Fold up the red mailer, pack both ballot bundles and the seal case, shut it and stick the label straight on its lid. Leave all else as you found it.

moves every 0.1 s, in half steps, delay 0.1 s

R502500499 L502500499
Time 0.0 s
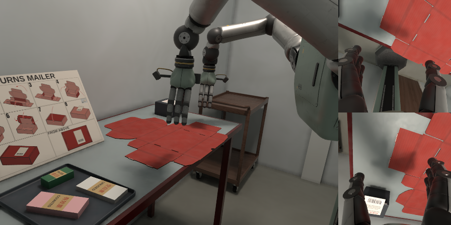C516 R550571558500600499480499402127t500425645i523574647m500574647r477574647e620476563 L512557450500600499520501598126t500576645i523426647m500426647r477426647e528463380

R502496499 L502498499
R502488499e500486500 L502488496e500488500
R502476496e498474501 L502476496e499474498
R502462496e498462501 L502464499e500462500
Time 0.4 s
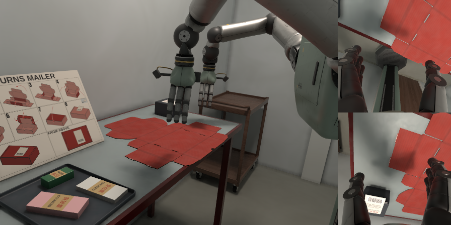C516 R550569558500600499480499402127t500425645i523574647m500574647r477574647e620475563 L512555450500600499520501598126t500576645i523426647m500426647r477426647e529462380

R503454497e499456498 L502456499e500458500
R502446499e500452497 L502446499e504452499
R502452499e499456498 L502452496e502456499
R502462499e497460500 L502464496e500462500
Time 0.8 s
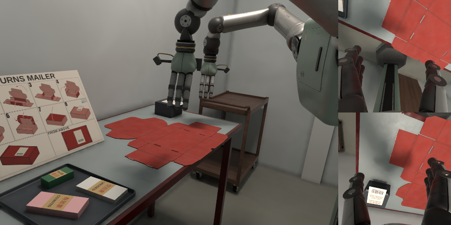C516 R550558558500600499480499402127t500425645i523574647m500574647r477574647e620466563 L512544450500600499520501598126t500576645i523426647m500426647r477426647e529452380

R502462499e497460500 L502464499e500462500
R502460499e500460500 L502460499e500460500
R503458497e500458500 L503458497e500458500
R502460496e497458500 L503460497e500460500
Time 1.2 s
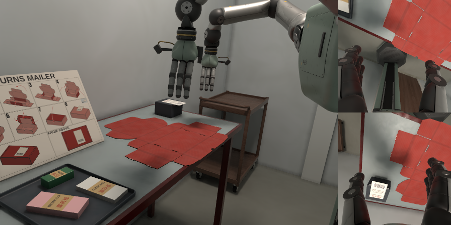C516 R550550558500600499480499402127t500425645i523574647m500574647r477574647e620457563 L512536450500600499520501598126t500576645i523426647m500426647r477426647e529444380

R500464497e497460500 L502464499e498462501
R502462499e497460500 L500462497e498462501
R502458499e500458500 L500460497e500460500
R503460497e500458500 L503460497e500460500
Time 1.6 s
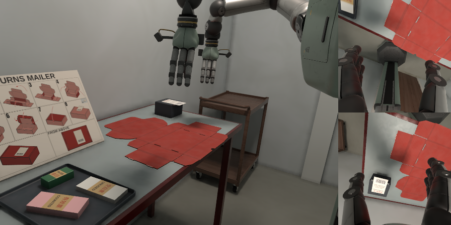C516 R550541558500600499480499402127t500425645i523574647m500574647r477574647e620448563 L512527450500600499520501598126t500576645i523426647m500426647r477426647e529435380

R503460497e497458500 L503462497e500460500
R502462499e497460500 L502464499e498460501
R500468497e496462501 L502468499e497464503
R500478497e496470501 L502478499e496470501
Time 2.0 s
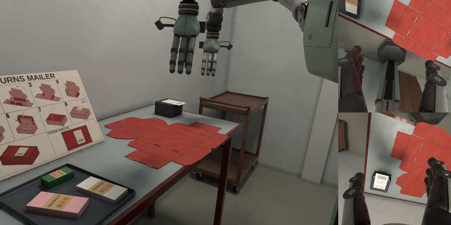C516 R550533558500600499480499402127t500425645i523574647m500574647r477574647e620440563 L512519450500600499520501598126t500576645i523426647m500426647r477426647e529426380

R503490497e498484501 L502492496
L502498496
hold
hold
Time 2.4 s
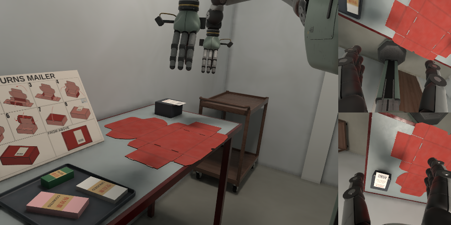C516 R550531558500600499480499402127t500425645i523574647m500574647r477574647e620436563 L512517450500600499520501598126t500576645i523426647m500426647r477426647e528422381

hold
hold
B505499492
B514496477
B524493459
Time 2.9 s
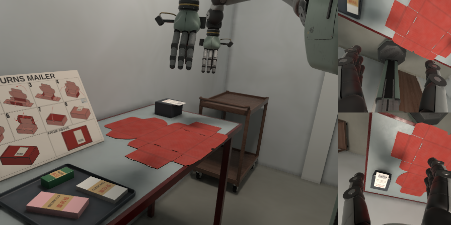C516 R551530558500600499479499402127t500425645i523574647m500574647r477574647e620436564 L512516451500600499521501598126t500576645i523426647m500426647r477426647e527422381

B531490446
B535488439
B538487435
B535488439
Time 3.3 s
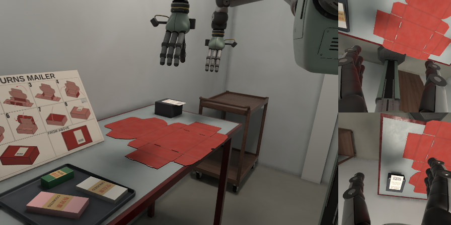C516 R560531576500600499465499407127t500425645i523574647m500574647r477574647e631436570 L506517476500600499536501593126t500576645i523426647m500426647r477426647e511422404

B531490445
B523493459
B514496474
hold
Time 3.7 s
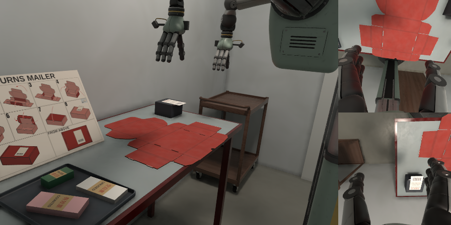C516 R574531593499600499450499413127t500425645i523574647m500574647r477574647e643436576 L505517503500600499550501586126t500576645i523426647m500426647r477426647e498422431

hold
hold
hold
hold
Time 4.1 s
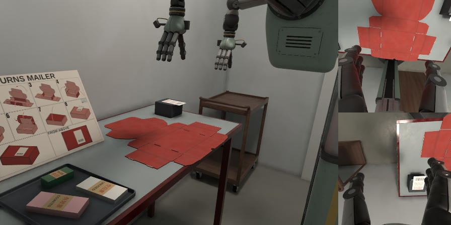C516 R577530593499600499449499414127t500425645i523574647m500574647r477574647e644436576 L506516504500600499552501586126t500576645i523426647m500426647r477426647e497422434

hold
hold
hold
E505500
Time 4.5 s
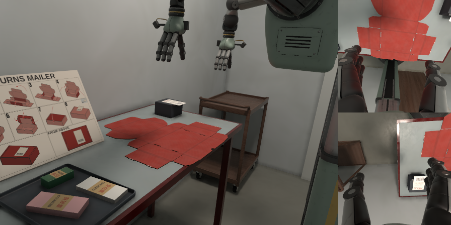C516 R576531594499600499449499414127t500425645i523574647m500574647r477574647e644436576 L505517505500600499552501586126t500576645i523426647m500426647r477426647e497422434

E527502
E559503
E590505
E609506
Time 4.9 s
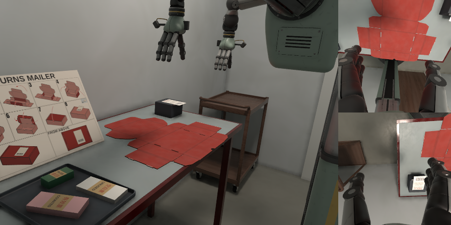C516 R576531594499600499449499414127t500425645i523574647m500574647r477574647e644436576 L505516505500600499552501586126t500576645i523426647m500426647r477426647e497422434

E609506
E588505
E554503
hold
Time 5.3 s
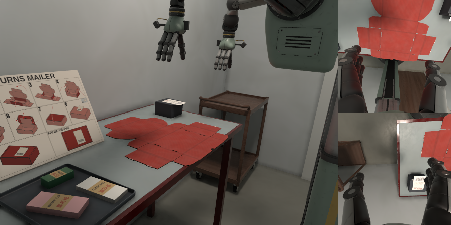C516 R576531594499600499449499414127t500425645i523574647m500574647r477574647e644436576 L505516505500600499552501586126t500576645i523426647m500426647r477426647e497422434

hold
hold
hold
hold
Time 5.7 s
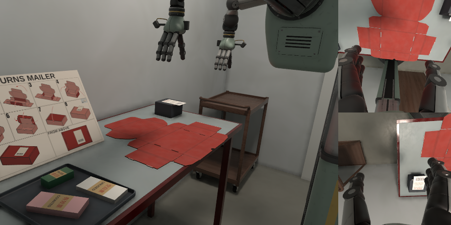C516 R576531594499600499449499414127t500425645i523574647m500574647r477574647e644436576 L505516505500600499552501586126t500576645i523426647m500426647r477426647e497422434

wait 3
R504502500500502500500
R508504503499504503500
R512504503497508503500
R515506504497510503500e517510499
R518510505497510503500e519512498
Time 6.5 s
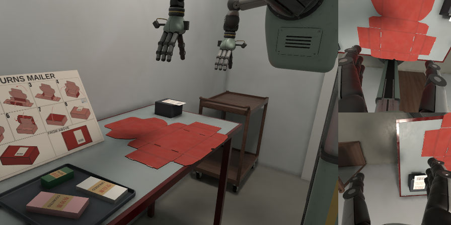C516 R578531595498600498446497416127t500425645i523574647m500574647r477574647e646438576 L505516505500600499552501586126t500576645i523426647m500426647r477426647e497422434

R520512507495512504500e523518499
R520516507493514505500e526524500
R519518505492516506500e526528500
R520524502490516507500e526532500
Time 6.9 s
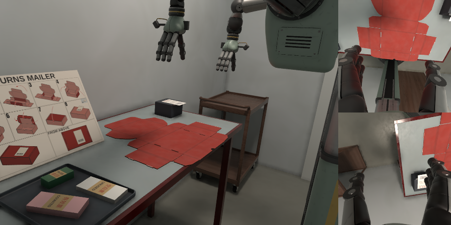C516 R581534597494600495439492421127t500425645i523574647m500574647r477574647e652441576 L505516505500600499552501586126t500576645i523426647m500426647r477426647e497422434

R519528498488516507500e528536499
R515532494488516507500
R509538492486516508500
R503542486484516509500
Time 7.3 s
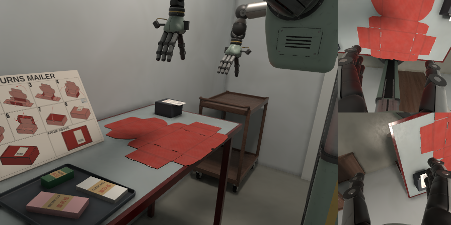C516 R585540597488598487430482431127t500425645i523574647m500574647r477574647e658450576 L505516505500600499552501586126t500576645i523426647m500426647r477426647e497422434

R497546477484514509500e518562501
R487548471482512510500e512568502
R477550466480510509500
R467552460480508509500e491574508
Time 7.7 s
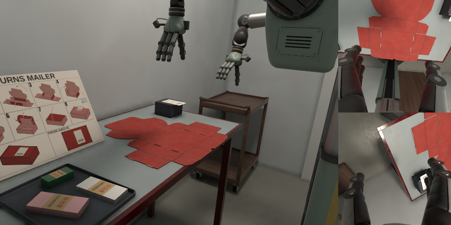C516 R583549593479595476425469441127t500425645i523574647m500574647r477574647e661463576 L505516505500600499552501586126t500576645i523426647m500426647r477426647e497422434

R455550452480506509500e480568509
R445546448480502509500e467568510
R437544440479498507500e456568510
R429538435481496506500e447562510
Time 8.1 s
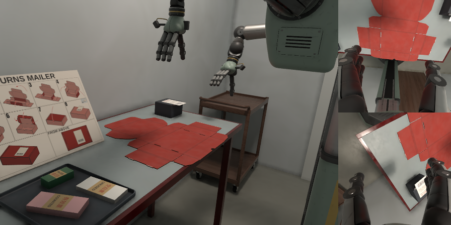C516 R573559583472588462425455451127t500425645i523574647m500574647r477574647e657479577 L505516505500600499552501586126t500576645i523426647m500426647r477426647e497422434

R421532432483492505500e437558510
R419526428485488504500e428550509
R416518427486486504500e420536511
R414512426490484502500e412530507
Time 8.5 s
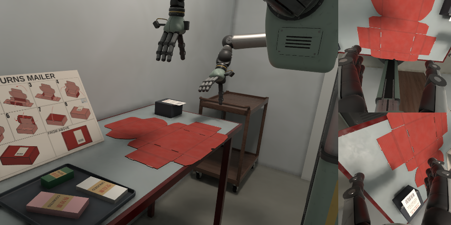C516 R557566568472581449430446453127t500425645i523574647m500574647r477574647e644491579 L505516505500600499552501586126t500576645i523426647m500426647r477426647e497422434

R415506428494482501500e405520506
R422500431497480499500e402506505
R427492436501478497500e400494501
R430490439505478496500e397484499
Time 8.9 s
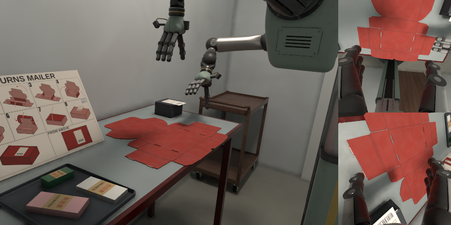C516 R538567553480578441437443447127t500425645i523574647m500574647r477574647e624495581 L505516505500600499552501586126t500576645i523426647m500426647r477426647e497422434

R436490447510480493500e400472495
R443490455515478494500e400464491
R452492464519478489500e402456484
R463498475525482487500e403448481
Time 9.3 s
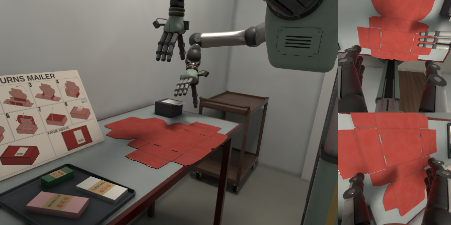C516 R525565542493582444445450433127t500425645i523574647m500574647r477574647e602490580 L505516505500600499552501586126t500576645i523426647m500426647r477426647e497422434

R475504487530486485500e414446476
R484506503534488483500e422446470
R492508517536490482500e427446466
R497508528537494484500e437448466
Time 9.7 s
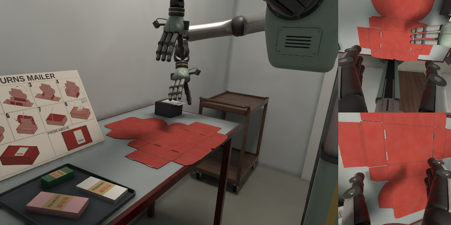C516 R519566539509592463449472419127t500425645i523574647m500574647r477574647e583479575 L505516505500600499552501586126t500576645i523426647m500426647r477426647e497422434

R501504537540496487500e446448466
R501498543539498490500e453452468
R500492550539498490500e454458463
R498486555538500492500e458460464
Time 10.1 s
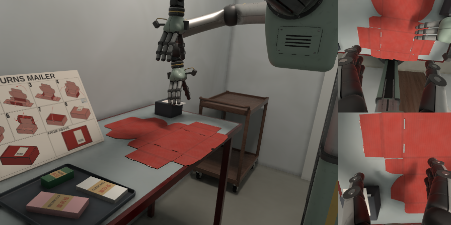C516 R519567548519598490450501413127t500425645i523574647m500574647r477574647e571468568 L505516505500600499552501586126t500576645i523426647m500426647r477426647e497421434

R497482554534500494500e467462469
R496474552533500497500e472460471
R497474549532500497500e474462470
R497474545527500497500e477472473
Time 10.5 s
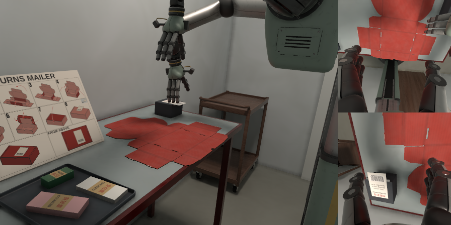C516 R518563561524596516451526417127t500425645i523574647m500574647r477574647e563459562 L505516505500600499552501586126t500576645i523426647m500426647r477426647e497422434

R496474541523500499500e481476476
R495476535520502500500e485482480
R497480528515502500500e488484483
R499484518511500500500
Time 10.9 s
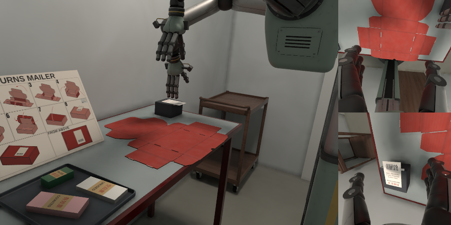C516 R517557571525591532450541423127t500425645i523574647m500574647r477574647e560453557 L505516505500600499552501586126t500576645i523426647m500426647r477426647e497422434

R500490511509500501500
hold
hold
hold
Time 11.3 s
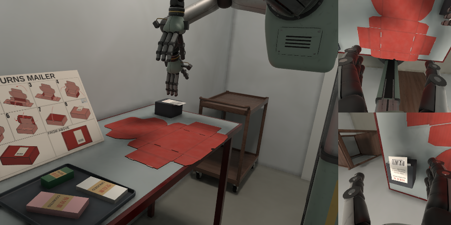C516 R516555574525589538450545426127t500425645i523574647m500574647r477574647e559451555 L505516505500600499552501586126t500576645i523426647m500426647r477426647e497422434

hold
hold
R503502497
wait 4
L500504500500496500500
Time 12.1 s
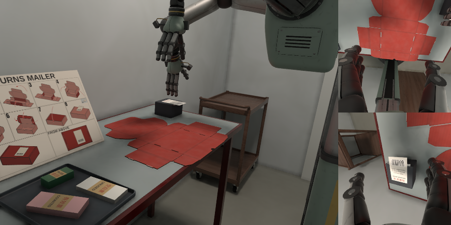C516 R517555574525589538450545426127t500425645i523574647m500574647r477574647e559451555 L505516505500600499552501586126t500576645i523426647m500426647r477426647e497422434

L498506501500490500500
L498510501503484501500
L497512503503478501500
L495514504503472501500
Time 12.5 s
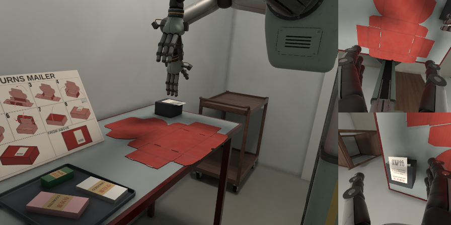C516 R517555574525589538450545426127t500425645i523574647m500574647r477574647e559451555 L505518505500600500543500590126t500576645i523426647m500426647r477426647e497423434

L493518505503466501500
L492522506503460501500
L492524508504456500500e492518506
L491526508504450500500e492520506
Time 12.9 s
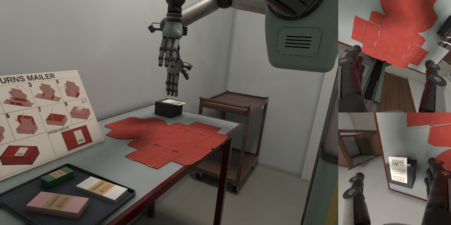C516 R517555574525589538450545426127t500425645i523574647m500574647r477574647e559451555 L503522507499600502518499598126t500576645i523426647m500426647r477426647e494427435

L490528507504446500500e489526505
L490532507504442500500e487530506
L486534508506436499500e487530506
L486536508506434499500e487532506
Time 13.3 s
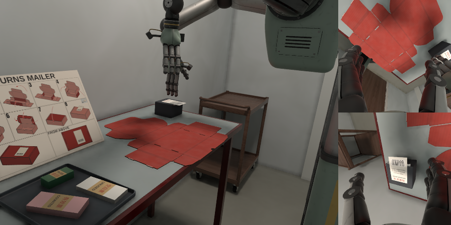C516 R517555574525589538450545426127t500425645i523574647m500574647r477574647e559451555 L500528509497600504476495597126t500576645i523426647m500426647r477426647e492432436

L488538507506432499500e487536506
L488538507506430498500e487536506
L487540506506428498500e487540506
L486542504508426499500e488538503
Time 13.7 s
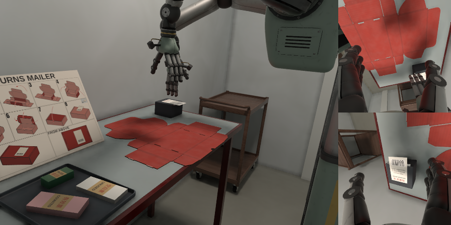C516 R517555574525589538450545426127t500425645i523574647m500574647r477574647e559451555 L497536511496600507430492571126t500576645i523426647m500426647r477426647e489439437

L488542503508426499500e491536504
L489540500507426497500e491538504
L489540500507428497500e491540504
L489542500507428497500e493538505
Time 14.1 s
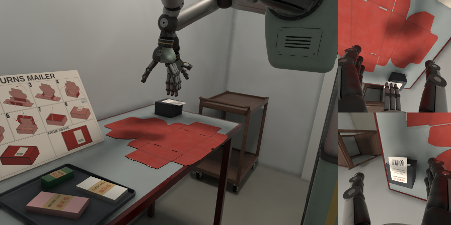C516 R517555574525589538450545426127t500425645i523574647m500574647r477574647e559451555 L494545512493599509403491523126t500576645i523426647m500426647r477426647e487447438

L490540498507432497500
L492540497507434497500
L492536497508438499500
L491534495506442499500e496530500
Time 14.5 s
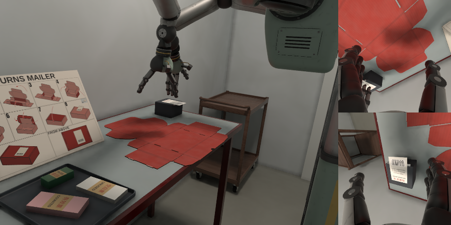C516 R517555574525589538450545426127t500425645i523574647m500574647r477574647e559452555 L491554512490599510404493472126t500576645i523426647m500426647r477426647e485456438

L493532494506444498500e500522504
L496530495506450498500
L496528495506456499500
L496524495506460499500
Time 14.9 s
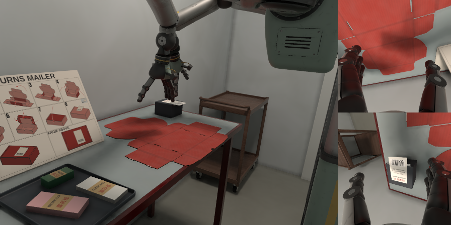C516 R517555574525589538450545426127t500425645i523574647m500574647r477574647e559452555 L490560511488599510423496437126t500576645i523426647m500426647r477426647e485462438

L496520495504466498500
L498516494504474498500
L500514496504480498500e499508498
L501510497502486499500
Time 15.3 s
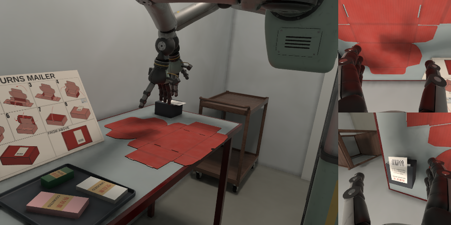C516 R517555574525589538450545426127t500425645i523574647m500574647r477574647e559451555 L489564511486599510440499420126t500576645i523426647m500426647r477426647e484467437

L502506499501492502500
hold
L501502497500500500500
hold
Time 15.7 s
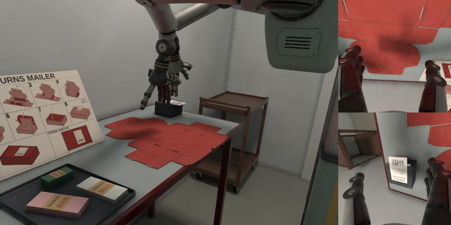C516 R517555574525589538450545426127t500425645i523574647m500574647r477574647e559452555 L489565511485598509444500417126t500576645i523426647m500426647r477426647e484467438

hold
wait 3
L503500497
hold
hold
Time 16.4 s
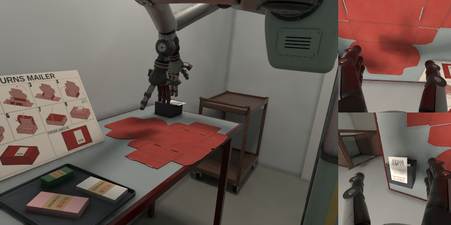C516 R517555574525589538450545426127t500425645i523574647m500574647r477574647e559452555 L489565510486599509444500417126t500576645i523426647m500426647r477426647e484467438

L502502499
hold
Rt500498499i500502499m500502499r500502499
Rt500491495i500509496m500509496r500509496
Rt500481488i500519489m500519489r500519489
Rt500476482i500522486m500522486r500522486
Rt500480484i500520486m500520486r500520486
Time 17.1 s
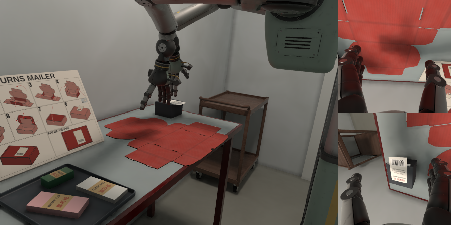C516 R517555574525589538450545426127t500417641i523582643m500582643r477582643e559452555 L489566510486599509444500417126t500576645i523426647m500426647r477426647e484467438

hold
hold
hold
hold
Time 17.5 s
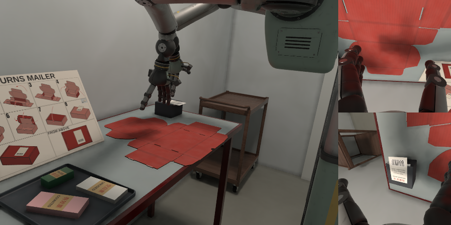C516 R517555574525589538450545426127t500399626i523602629m500602629r477602629e559452555 L489566510486599509444500417126t500576645i523426647m500426647r477426647e484467438

R498508505 L483518507
R493516514 L463536516501500497500
R488526523 L445554524500500496500
R486530528 L434564528
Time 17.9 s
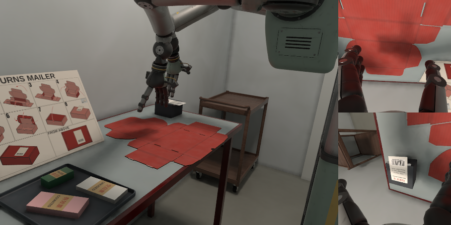C516 R516557575525589538450545426127t500398625i523602629m500602629r477602629e558453555 L485569512486599509444500417126t500576645i523426647m500426647r477426647e485470439

R486532528 L436572528501500497500
R486532528 L443578524501500497500
R484532529 L464578513
R486532528 L485572506
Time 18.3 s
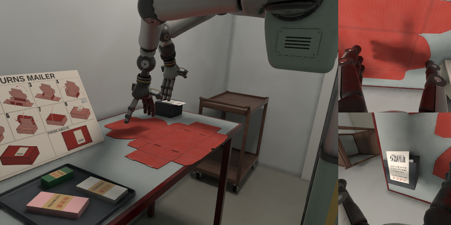C516 R512564581526589537450545426127t500398625i523602629m500602629r477602629e555460553 L471584518490599509444502417126t500576645i523426647m500426647r477426647e490480446

R486534523 L498556501
R487536521 L501542497
R490538517 L497522493e506508504
R495544513 L494508485
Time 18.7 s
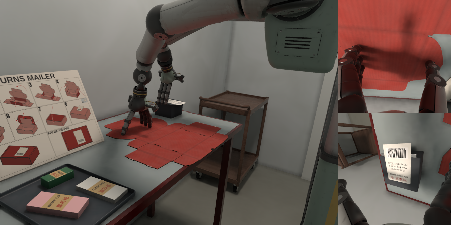C516 R509571587526589537450545426127t500398625i523602629m500602629r477602629e552468550 L469597519489599509444502417126t500576645i523426647m500426647r477426647e495489450

R499548507 L489508479
R498546501e498554486 L484506474
R500536500 L487506475i500503501
R502526499 L491506480
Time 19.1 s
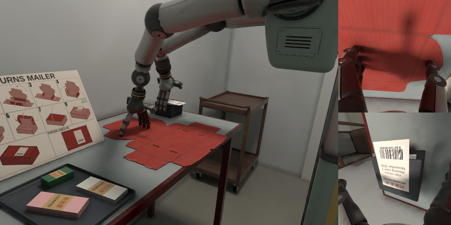C516 R508581589525589537450545426127t500397625i523602629m500602629r477602629e550479546 L467597516489599509444501417126t500575645i523424646m500426647r477426647e493488448

R502514499
Li500504502
hold
hold
R501500497 Li500505502
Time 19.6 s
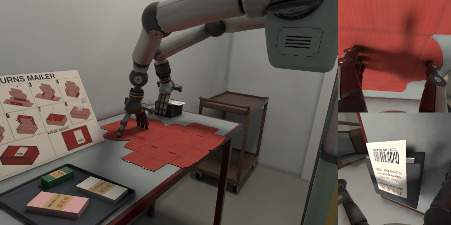C516 R508584589525589537450545426127t500397625i523602629m500602629r477602629e550482545 L466597514489599509444501417126t500576645i523424646m500426647r477426647e492488446

R501504497500498500500 L500508496
R500522500 L500514496i500505502
R499540503 L500518496
R496538502e494558461 L499520494i500506502
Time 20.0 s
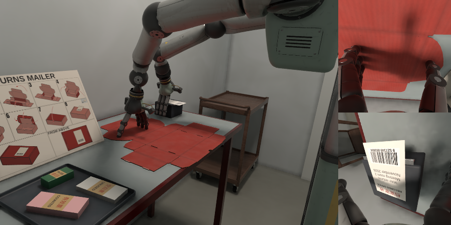C516 R508587589525589537451545425127t500397625i523602629m500602629r477602629e550484544 L466597514489599509444502417126t500576645i523425646m500426647r477426647e492488446

R496526502502498499500e497546468
Re502522484
R502508499
Li500507503
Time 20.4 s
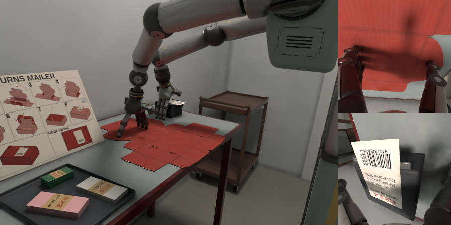C516 R507591590524590537451544425127t500397625i523603628m500603628r477603629e549492538 L466597514489599509444502417126t500576645i523425646m500426647r477426647e493488447

Lt500499501
R501506497
R497502488
R491500480i500499500 Lt500498501i500507503
